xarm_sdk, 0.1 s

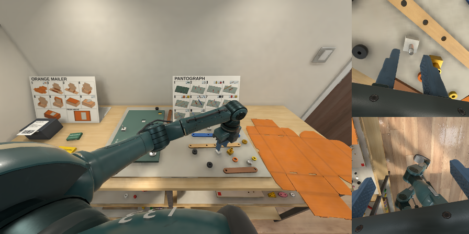R 247 -431 215, 0 0 -100, -84 -55 0, 110. L 515 -26 73, 1 0 -100, 78 -63 1, 32. Base. Camera 108 34 530, 72 31 -63, 40 -92 0
right.set_servo_cartesian([247.4, -431.1, 214.6, -179.9, 0.1, -56.8])
right.set_gripper_position(850)
left.set_servo_cartesian([514.8, -25.8, 73.2, 179.3, -0.2, 51.2])
left.set_gripper_position(245)
base.move(0.0, 0.0, 0.0)

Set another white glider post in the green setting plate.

right.set_servo_cartesian([247.4, -430.7, 214.8, -179.9, 0.1, -56.8])
left.set_servo_cartesian([515.4, -25.6, 73.0, 179.3, -0.1, 51.3])
